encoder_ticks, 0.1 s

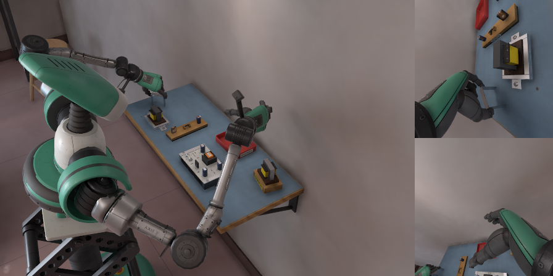R joints 69 45 -25 106 -96 64 -110, 558 -89 336, -2 92 -39, 100 1 -3, 96, tips 15 -12 123, 21 106 124, 4 106 125, -13 107 122, -28 104 102. L joints 61 120 -69 127 85 -23 -28, 408 476 55, 28 41 -87, -81 59 2, 34, tips 15 -13 124, 16 -81 125, 6 -44 67, -10 -40 59, -21 -40 54. Torso joints 204. Base. Camera 52 -1153 1205, 26 72 -64, 94 -35 -1
2833,2554,1759,3253,960,2775,794,96,15,-12,123,21,106,124,4,106,125,-13,107,122,-28,104,102,2740,3416,1263,3493,3017,1785,1724,34,15,-13,124,16,-81,125,6,-44,67,-10,-40,59,-21,-40,54,204,0,0,2048

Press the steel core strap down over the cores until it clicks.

2833,2555,1759,3253,960,2775,794,96,15,-12,123,21,106,124,4,106,125,-13,107,122,-28,104,102,2741,3418,1266,3493,3024,1781,1720,19,16,-35,121,17,-60,122,6,-44,64,-10,-41,57,-21,-41,52,204,0,0,2048
